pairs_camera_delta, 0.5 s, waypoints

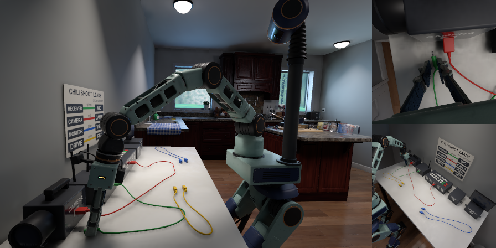R -254 275 504, -23 97 4, -25 -10 96, 19. Base. Camera 352, 2 -100 -10

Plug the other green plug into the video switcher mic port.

position x=+0 y=+0 z=+3 rotation rx=-0.1 ry=+0.0 rz=+0.0 grip=-6 | base forward=+0 left=+0 turn_left=+0.0
